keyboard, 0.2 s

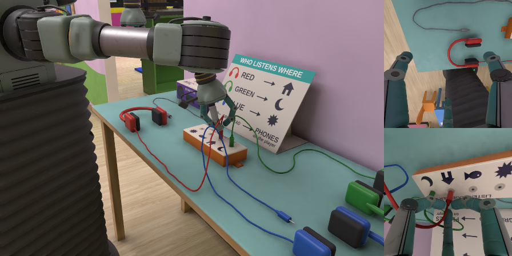R 91 374 853, 32 95 -6, 17 0 99, 13, tips 0 -14 133, 13 8 132, -12 7 133. L -211 199 1169, 0 100 0, 84 0 -55, 142, tips 0 82 147, 71 -41 147, -71 -41 147. Camera 1196, 0 40 92, 100 0 0

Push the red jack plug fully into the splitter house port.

R> f4 x9 thumb 0 3 0 index -2 -2 0 middle 2 -2 0
